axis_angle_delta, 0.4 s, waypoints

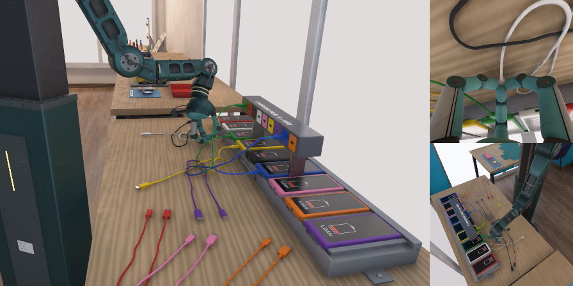R 313 -321 12, 7 -25 -97, 93 -34 16, 4, tips 0 -15 137, 14 8 137, 0 0 132. Base. Camera -693 -624 412, 90 25 -36, 28 -96 4

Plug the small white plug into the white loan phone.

position: 0.2 0.0 0.1; rotation: 0.11 0.13 0.99 0.5; gripper: 0.0; thumb: 0.0 0.7 -0.5; index: -0.9 -0.5 -0.7; middle: 0.1 0.0 -0.2
